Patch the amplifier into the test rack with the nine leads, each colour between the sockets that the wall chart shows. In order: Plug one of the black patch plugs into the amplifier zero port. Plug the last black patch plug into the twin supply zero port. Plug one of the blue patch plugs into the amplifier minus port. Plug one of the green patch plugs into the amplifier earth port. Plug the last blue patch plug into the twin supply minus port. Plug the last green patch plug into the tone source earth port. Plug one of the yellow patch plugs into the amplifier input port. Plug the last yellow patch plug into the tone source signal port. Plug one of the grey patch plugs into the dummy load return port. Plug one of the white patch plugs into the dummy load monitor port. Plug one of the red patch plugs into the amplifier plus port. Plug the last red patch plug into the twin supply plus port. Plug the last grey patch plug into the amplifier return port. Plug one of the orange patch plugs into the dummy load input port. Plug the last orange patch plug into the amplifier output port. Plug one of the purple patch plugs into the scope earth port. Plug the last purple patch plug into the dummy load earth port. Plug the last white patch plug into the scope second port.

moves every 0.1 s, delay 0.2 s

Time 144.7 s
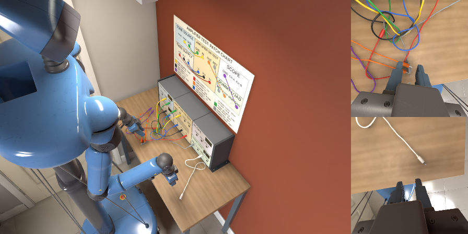C548 R494792399512599508551500414026e413752370 L447801490546588509521499402030e344747459

L512501552501511502500
L513507551500510501500
L511516544500508501500
L507521530501506501500
L503522514
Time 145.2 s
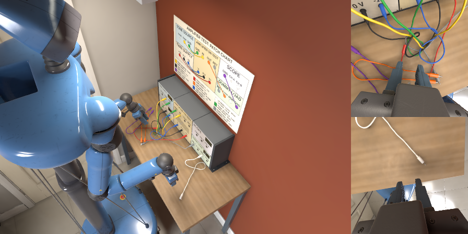C548 R494793399512599508551500414026e413752370 L452803516546589500501499400030e368754456

L500516503
L500506499
L500501499
hold
L500500500500500500488
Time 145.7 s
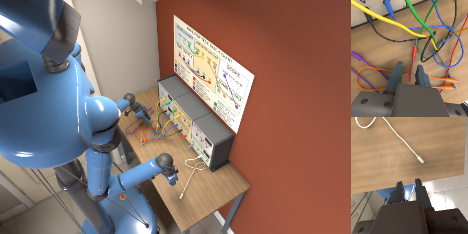C548 R494793399512599508551500414026e413752370 L453811521545589499497500400030e375755462

L503503499500500498500
L506508498500500495500
L509513497500501492500
L512517496500501490500
L513518495499501489500
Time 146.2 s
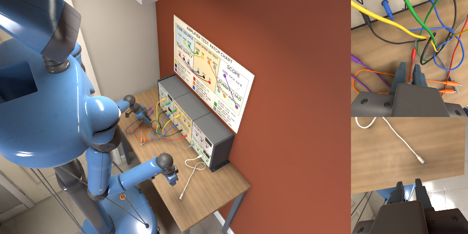C548 R494793399512599508551500414026e413752370 L455814521549587498497500400018e374755462

L514518495499501489500
L513516497500500492500
L512513498500500496500
L509508498500500498500
L504503499
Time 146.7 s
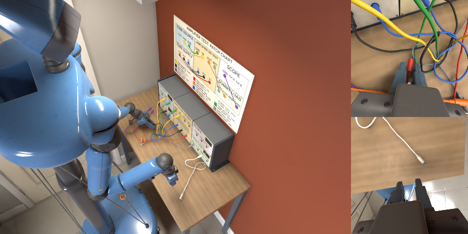C548 R494793399512599508551500414026e413752370 L462824519563577497495500400017e375755462

hold
L499499500500500500482
hold
L500500500
hold
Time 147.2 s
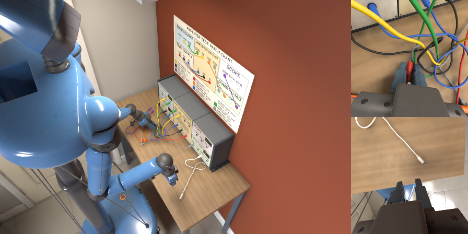C548 R494793399512599508551500414026e413752370 L464825518564576497495500400017e376755463

hold
hold
hold
hold
hold
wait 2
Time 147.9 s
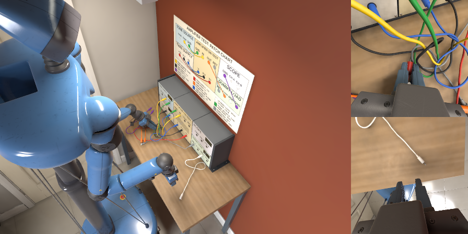C548 R494793399512599508551500414026e413752370 L464825518564576497495500400011e376755463

hold
L491497502500499500500
L482493506500497500500
L477489513500492500500
L477485520500487500500
L479483526500483500500
L482481530501480500500
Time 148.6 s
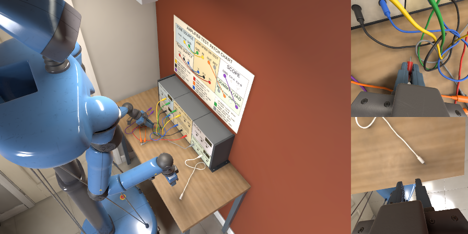C548 R494793399512599508551500414026e413752370 L458822521565576500501499400011e374755460

L487484533501478500500
L493488534500477500500
L501492532500479500500
L508496529500484500500
L518500525500491500500
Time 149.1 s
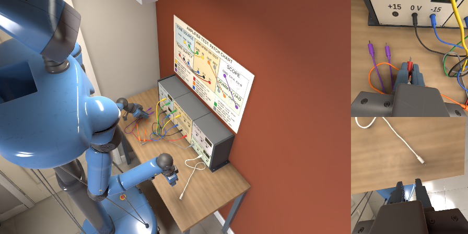C548 R494793399512599508551500414026e413752370 L449814538560576525539500408011e374754456

L526503521
L525504515
L518502511
L509500506
L503500501
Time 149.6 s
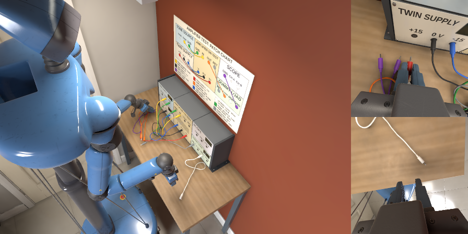C548 R494793399512599508551500414026e413752370 L459814551555576534552500415011e380756467

L500500499
hold
hold
hold
hold
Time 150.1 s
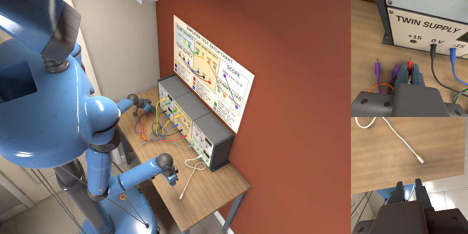C548 R494793399512599508551500414026e413752370 L462814552555576534552500415011e382756470

hold
hold
hold
L505499503501500500500
L511500507
L514500509
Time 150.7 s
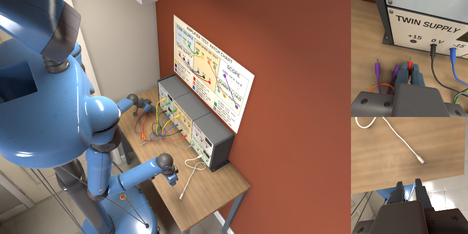C548 R494793399512599508551500414026e413752370 L462814552555576534552500415011e382756470

L513500509
L511499507
L509499505
L508499505
L507500504
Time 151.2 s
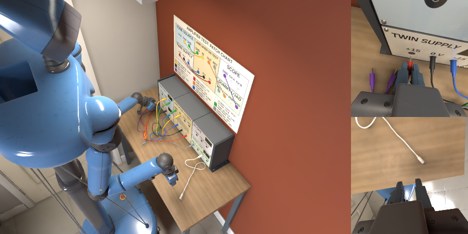C548 R494793399512599508551500414026e413752370 L469814556555576534552500415011e386756475

L504500503
hold
hold
hold
L507499505
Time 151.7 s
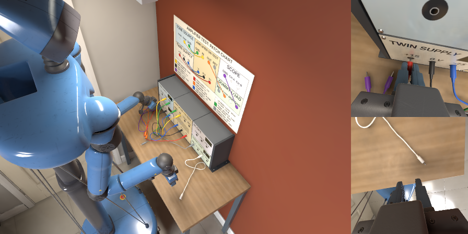C548 R494793399512599508551500414026e413752370 L471814557555576534552500415011e388755477

L512499509
L515499510
L516499511
L516499511
L514499511
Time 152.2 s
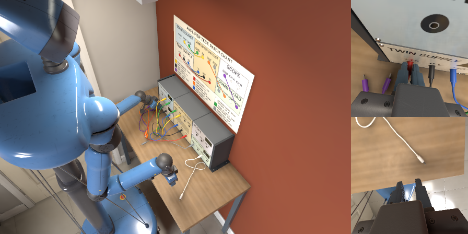C548 R493792399512599508552500414026e413752370 L473814559554578533552500415011e390755480

L507499506
L500499502
L500499501
L501499501
hold
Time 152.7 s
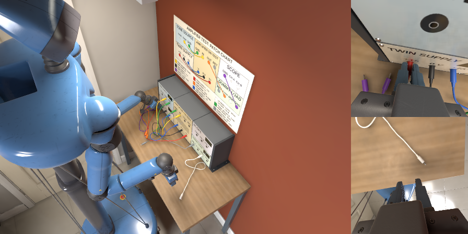C548 R494793399512599507551500414026e413752370 L473814559555577533552500415011e390755479

hold
L502499501501500499512
hold
hold
hold
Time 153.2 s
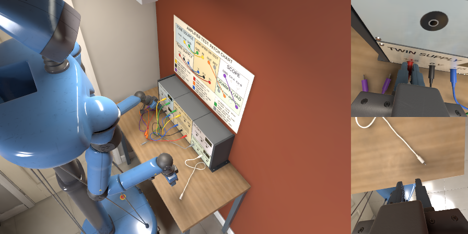C548 R494792399512599508551500414026e413752370 L473814559555576534552500415011e390755479

hold
hold
L499500500500500500503
hold
L498499499
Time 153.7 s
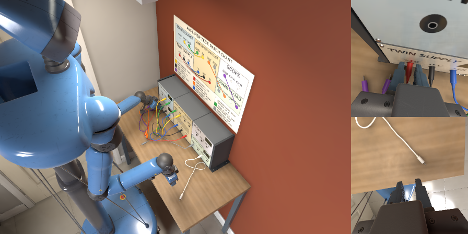C548 R494793399512599508551500414026e413752370 L473814559555576535552501415026e390755479

L491495494
L482489488
L472485482498500503500
L465483478495501507500
L464484474493505511500
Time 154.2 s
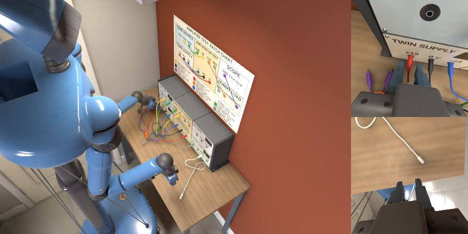C548 R494793399512599507551500414026e413752370 L469812556555576534552501415026e386756475

L467485471493511514504
L478488472494519513500
L488491473496527511500
L493493474497531509500
L495493475498532508500
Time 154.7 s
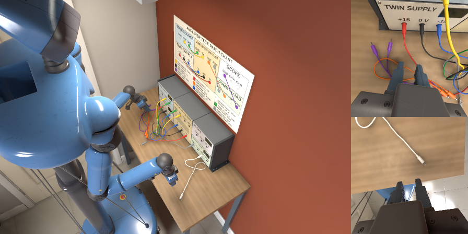C548 R494793399512599508551500414026e413752370 L451803541542589516533501405026e380756467

L496494476499533507500
L496496476500533506500
L498499476501533505500
L499500476501533503500
L500501476500533502500
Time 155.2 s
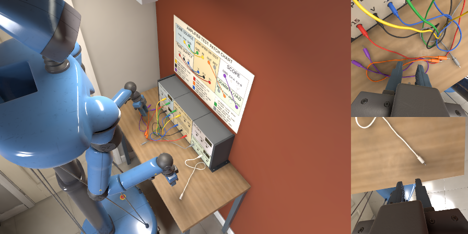C548 R494793399512599508551500414026e413752370 L448800527531595492472501404030e382756470

L500501477501533502500
L500501477501533501500
L499501477501533501500
L499502478501533501500
L500502478501533501500
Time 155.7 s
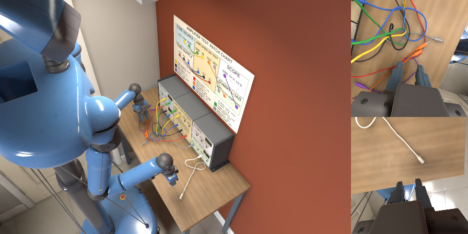C548 R494793399512599508551500414026e413752370 L448800516519596479425501434030e383756471

L500501478502532500500
L499501479503532500500
L499502479503533499500
L500502480503532498500
L501501480503532497500
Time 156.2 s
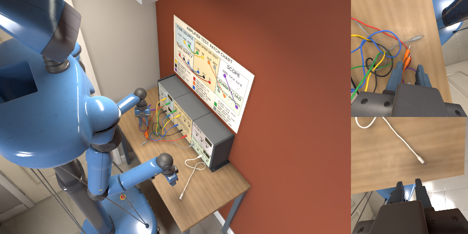C548 R494793399512599508551500414026e413752370 L448801504503597476400501491030e383756471

L501501480503532497500
L500503480503533498500
L500506481502532500500
L498514484500529503500
L496523487498525505500
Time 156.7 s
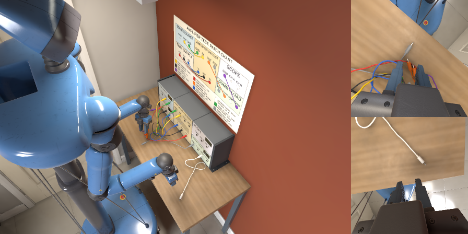C548 R494793399512599508551500414026e413752370 L448803491492598484418503557030e380756469

L496524492498517503500
L498520496499510501500
L498511499
L499503500500501500500
hold
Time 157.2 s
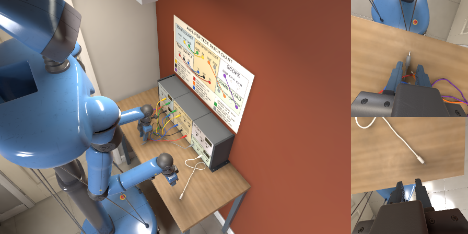C548 R494793399512599508551500414026e413752370 L446814486482597487442500582030e381756470

hold
L501508499500501500491
L501517498
L501521498500501500500
L501521498
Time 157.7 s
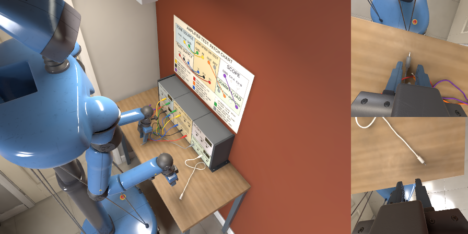C548 R494793399512599508551500414026e413752370 L446815486482597487443500582030e381756470

L500519499
L500514500
L500507500
L500502500
hold
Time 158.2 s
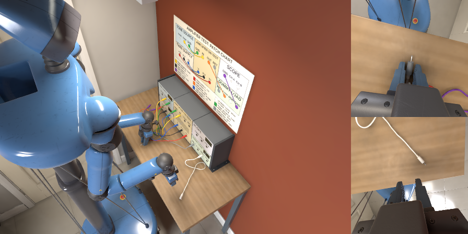C548 R494793399512599508551500414026e413752370 L447826486482597487444500583021e382756470

L500500500500500500479
hold
hold
hold
hold
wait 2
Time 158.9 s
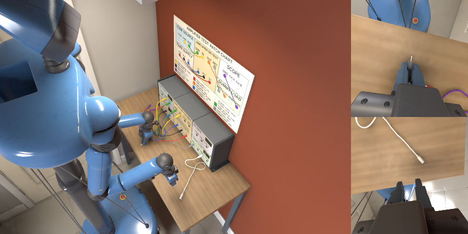C548 R494793399512599508551500414026e413752370 L447827486482597487444500583011e382756470

hold
L501489498500497500500
L503481495500493500500
L506484489500483500500
L509490484500473501500
L511492481500469500500
L513493480500467500500
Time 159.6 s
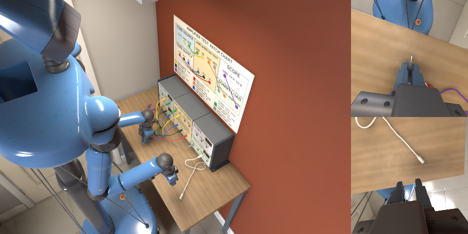C548 R494793399512599508551500414026e413752370 L448822484483598486437500578011e381756470

L515493481500467500500
L517491483499467500500
L519489485499467500500
L521488487500467500500
L521488487500467500500
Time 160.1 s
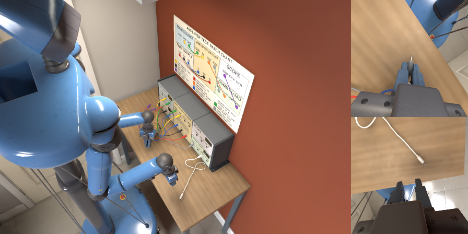C548 R494793399512599508551500414026e413752370 L456817473495597478402500522011e380756470

L521488487500468500500
L522487488500468500500
L522486490500467500500
L521486494499467500500
L522485497499467499500
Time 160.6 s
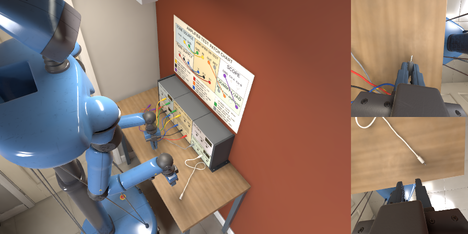C548 R494793399512599508551500414026e413752370 L467810466508598480408500461011e383756471

L522483502500468500500
L520482506500468500500
L520481508500468500500
L520481509500470500500
L519481510500471500500
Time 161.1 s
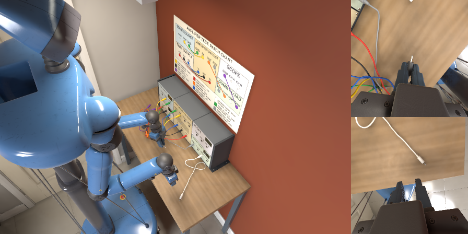C548 R494793399512599508551500414026e413752370 L478802465518597487442500418011e389756471

L517483510500472500500
L517483509500473500500
L516484509500474500500
L515485508500475500500
L514485508500476500500
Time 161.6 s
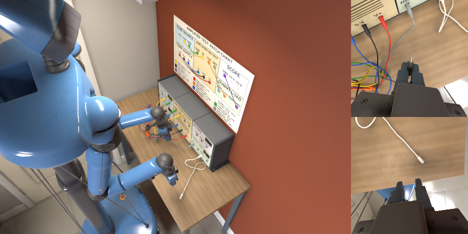C548 R494793399512599508551500414026e413752370 L489792470523597500500500400011e399754470

L514485508500477500500
L515486509500478500500
L522493513500483501500
L528500517500490500500
L527503517500495500500
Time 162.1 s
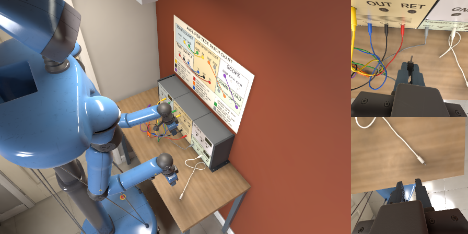C548 R494793399512599508551500414026e413752370 L498784475521597510544500410011e410751470

L521504514
L512502507
L503500502
hold
hold
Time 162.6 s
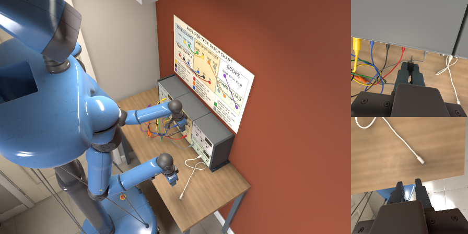C548 R494793399512599507551500414026e413752370 L510785482519598512553500415011e421747472

hold
hold
L504501502
L507501505
L508500506
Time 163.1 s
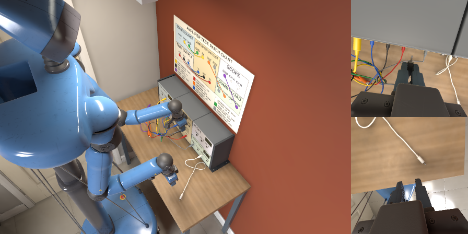C548 R494793399512599508551500414026e413752370 L510785482519597512552500415011e421747472

L508499505
L509499505
L510500506
L511499507
L512499507
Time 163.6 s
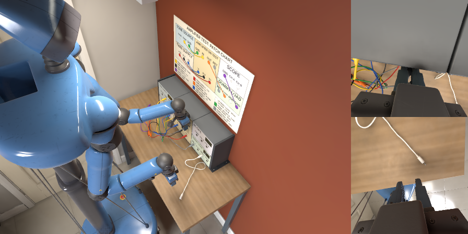C548 R494793399512599508551500414026e413752370 L514785485519598512552500415011e425745473

L515500509
L517500510
L516500510
L515500509
L508500505
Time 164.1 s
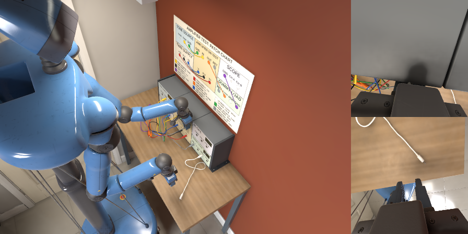C548 R493792399512599508551500414026e413752370 L517785486517598511552501415011e430742474

L501500501
L500500500
hold
hold
hold
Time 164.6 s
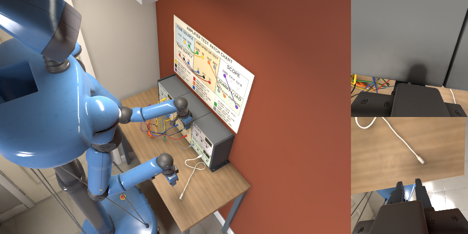C548 R494793399512599508551500414026e413752370 L517785486518598511552500415011e428743474

hold
L501499501500500500512
hold
hold
hold
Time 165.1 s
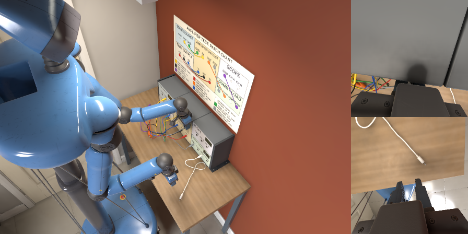C548 R494793399512599508551500414026e413752370 L517785486518598511552500415011e428743474

hold
hold
L500500499500500500503
hold
L499499499
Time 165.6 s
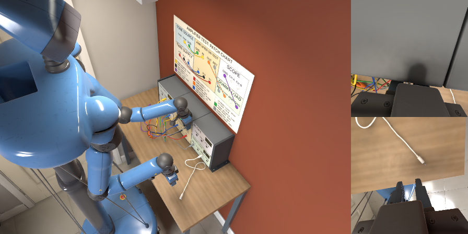C548 R494793399512599508551500414026e413752370 L517785487519598511552500415023e428743474

L496491498
L492480496
L481472494
L469470493500500501504
L456483496499500502500
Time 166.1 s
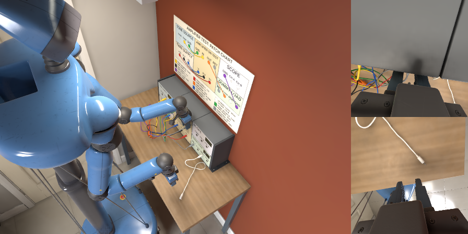C548 R494793399512599508551500414026e413752370 L516782486519598511552500415026e427744474

L447499501498500502500
L444509511
L447511521
L453509531499500500500
L459506539
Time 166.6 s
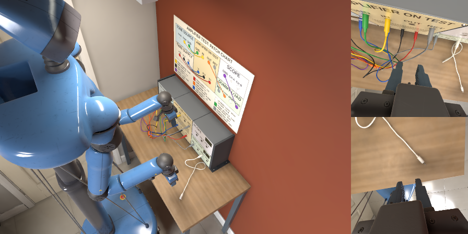C548 R494793399512599508551500414026e413752370 L495774485517598510552499415030e410751473

L464505544500500501500
L465505546500500502500
L465504546500500502500
L465505547501500502500
L466507547501499503500
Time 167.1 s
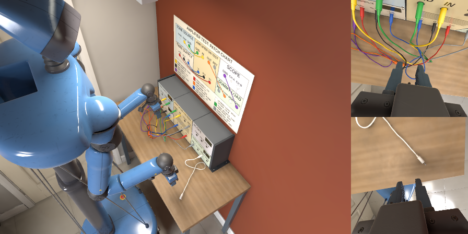C548 R494793399512599508551500414026e413752370 L469778507517598508552498415030e393755475

L467511547499499505500
L469516546497500506500
L470521546496500507500
L473525545497500506500
L476529544498500505500
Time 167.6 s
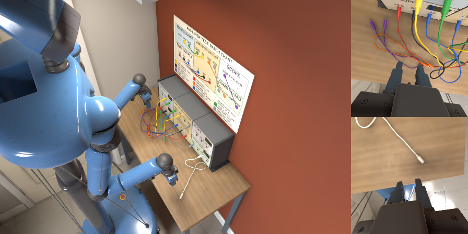C548 R494793399512599508551500414026e413752370 L453782530512599507552500415030e391755479

L478532543498500504500
L480533542499500503500
L483537536499500503500
L487539527
L493534516
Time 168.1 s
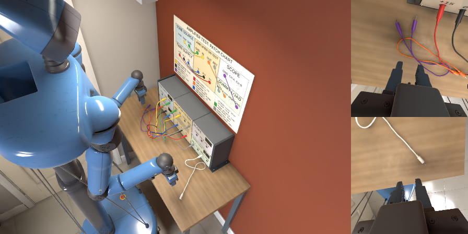C548 R494793399512599508551500414026e413752370 L439799556502600500552499415030e394753490

L497526506
L499514501
L500504500
hold
hold
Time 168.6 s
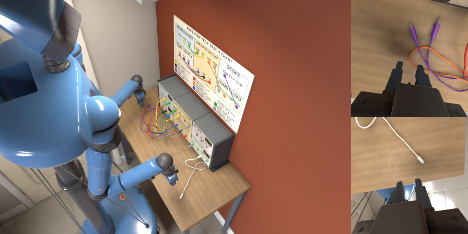C548 R494793399512599508551500414026e413752370 L435815564501600500552499415030e396752494

hold
hold
L500508500500496501489
L501516499500493501500
L502520499500493500500
L501521500500494500500
